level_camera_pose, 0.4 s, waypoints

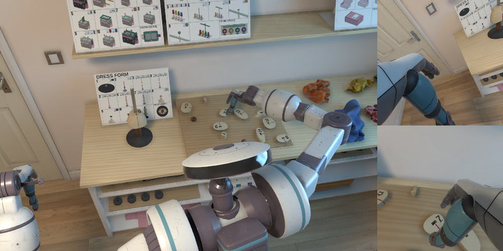R 248 1269 1347, -39 92 4, 11 0 99, 47, tips 22 12 153, 22 104 154, 8 54 92. L -580 1044 634, 0 100 0, 38 0 -92, 119, tips 22 14 152, 30 -130 154, 6 -130 154. Base. Camera 2150, 1 73 68, 100 -1 0
R562817587461592504511500599047t500500500i500500500m500500500 L355761408500600500538500408119t500500500i500500500m500500500 B500500500

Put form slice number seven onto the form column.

R563818588454587482463500593048t500499500i500501500m500500501
